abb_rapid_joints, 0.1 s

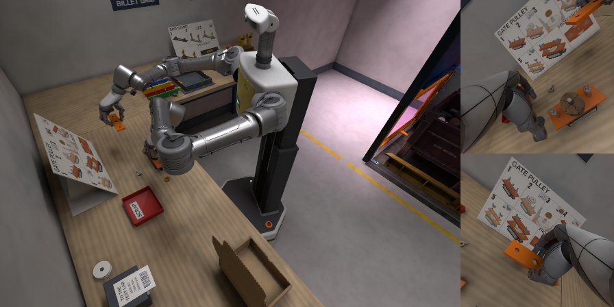R joints 59 46 -48 104 52 -76 42, 722 -144 192, 0 0 -100, 93 36 0, 32, tips 14 25 134, 26 73 135, 7 73 136, -12 46 60. L joints 83 39 -79 113 -128 96 -70, 546 51 121, -1 0 -100, -94 -34 1, 28, tips 15 -20 122, 17 -81 124, 7 -47 80, -11 -44 71. Torso joints 757. Base. Camera 460 879 938, -22 -66 -72, -96 27 4
T_ROB_R: MoveAbsJ [59.2,45.8,-48.3,104.3,51.5,-75.7,41.9], vmax, fine, tool0;
T_ROB_R: g_MoveTo 32.2;
T_ROB_R: Set_thumb [14.3,24.7,134.1];
T_ROB_R: Set_index [25.6,72.9,135.4];
T_ROB_R: Set_middle [7.0,73.2,135.6];
T_ROB_R: Set_ring [-11.6,46.2,60.0];
T_ROB_L: MoveAbsJ [82.6,38.7,-79.1,112.5,-127.9,95.9,-69.8], vmax, fine, tool0;
T_ROB_L: g_MoveTo 27.8;
T_ROB_L: Set_thumb [14.7,-19.9,122.0];
T_ROB_L: Set_index [16.5,-80.8,123.6];
T_ROB_L: Set_middle [6.9,-46.9,79.7];
T_ROB_L: Set_ring [-10.7,-43.7,71.1];
Set_torso [757.4];
Set_base [0.0,0.0,0.0];

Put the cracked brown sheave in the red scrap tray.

T_ROB_R: MoveAbsJ [59.2,45.8,-48.3,104.5,51.5,-75.8,42.0], vmax, fine, tool0;
T_ROB_R: g_MoveTo 17.1;
T_ROB_R: Set_thumb [12.3,53.7,125.1];
T_ROB_R: Set_index [24.0,58.9,131.5];
T_ROB_R: Set_middle [5.8,59.3,130.5];
T_ROB_R: Set_ring [-11.6,46.1,60.2];
T_ROB_L: MoveAbsJ [83.4,32.5,-78.4,106.2,-129.0,95.7,-72.2], vmax, fine, tool0;
T_ROB_L: g_MoveTo 28.0;
T_ROB_L: Set_thumb [14.2,-19.5,122.0];
T_ROB_L: Set_index [16.0,-80.8,123.4];
T_ROB_L: Set_middle [6.9,-47.0,79.4];
T_ROB_L: Set_ring [-10.6,-43.9,70.7];
Set_torso [758.5];
Set_base [0.1,0.0,0.0];
